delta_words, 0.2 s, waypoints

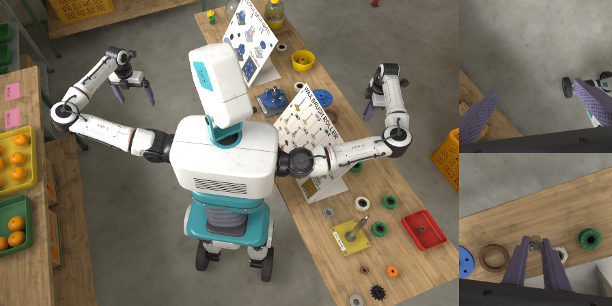R 535 1145 872, 0 100 -1, -12 -1 -99, 21. L -458 1074 936, 0 100 0, 99 0 -16, 128. Base. Camera 1313, -4 85 52, 100 5 0

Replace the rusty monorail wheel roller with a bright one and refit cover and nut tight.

R right 0 tipaway 0 close 11 L right 1 tipaway 0 B500500568
